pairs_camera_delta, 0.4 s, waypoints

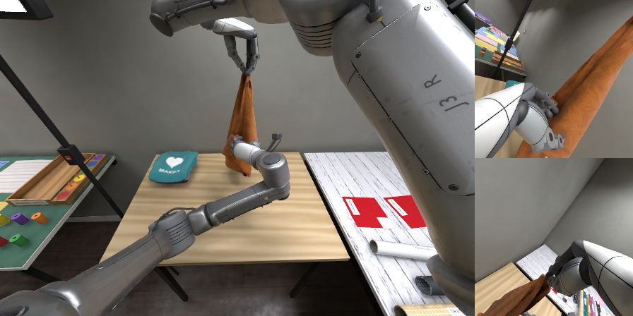R 24 -269 521, 20 71 67, 95 -31 4, 0, tips 19 50 133, 26 60 137, 7 54 134, -11 52 131. L 40 -66 684, 20 -33 92, 98 14 -16, 41, tips 14 -22 134, 25 -79 136, 7 -79 135, -12 -80 132. Base. Camera 677, 0 -76 -65

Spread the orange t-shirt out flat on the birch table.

R: position x=+0 y=+0 z=+0 thumb thumb_x=+1 thumb_y=+16 thumb_z=-8 index index_x=-4 index_y=-17 index_z=-7 middle middle_x=+0 middle_y=-4 middle_z=-2 ring ring_x=+0 ring_y=+0 ring_z=+0 | L: position x=+0 y=+0 z=+0 grip=-5 thumb thumb_x=+0 thumb_y=-3 thumb_z=+0 index index_x=+0 index_y=+3 index_z=-1 middle middle_x=+0 middle_y=+2 middle_z=+0 ring ring_x=+0 ring_y=+4 ring_z=+0 | base forward=+0 left=+0 turn_left=+0.0
